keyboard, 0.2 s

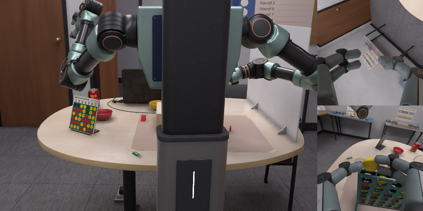R 213 288 1377, -97 24 -3, -8 -20 98, 22, tips 0 -21 129, 12 15 130, -12 20 131. L -409 82 1593, -56 42 72, -15 80 -58, 32, tips 0 25 130, 12 -24 131, -12 -24 131. Base. Camera 570, 0 28 96, 100 0 0

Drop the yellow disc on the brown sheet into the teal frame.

R> a1 s1 x15
